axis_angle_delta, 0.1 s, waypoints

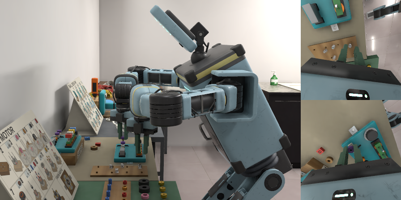R 444 -95 859, 0 1 -100, -90 44 0, 18. L 373 171 876, 0 0 -100, -89 46 0, 21. Base. Camera 446 1525 1297, -8 -98 -16, -100 7 2

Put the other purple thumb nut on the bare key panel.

right position: 0.0 0.0 -0.6; rotation: -0.41 -0.03 -0.91 1.0; gripper: 0.0
left position: 0.0 0.0 0.0; rotation: -0.52 -0.16 0.84 0.5
base: 0.0 0.0 0.0
